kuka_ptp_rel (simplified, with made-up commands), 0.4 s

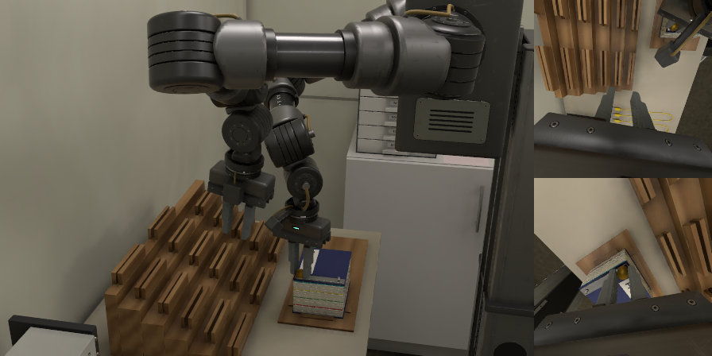R joints 69 -13 -114 93 -72 -22 -54, 309 57 108, 0 0 -100, 95 -31 0, 19. L joints 97 31 -118 131 -64 -19 87, 408 195 259, 13 -8 -99, -98 15 -14, 28. Torso joints 924. Base. Camera 101 1290 830, 21 -90 -38, -98 -22 0

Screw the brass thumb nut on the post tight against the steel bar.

R: PTP_REL {A1 0.21, A2 0.07, A3 -0.17, A4 0.40, A5 0.17, A6 0.05, A7 44.53}
R: GRIP(0.0)
L: PTP_REL {A1 0.11, A2 -0.03, A3 0.03, A4 0.09, A5 -0.05, A6 0.08, A7 0.13}
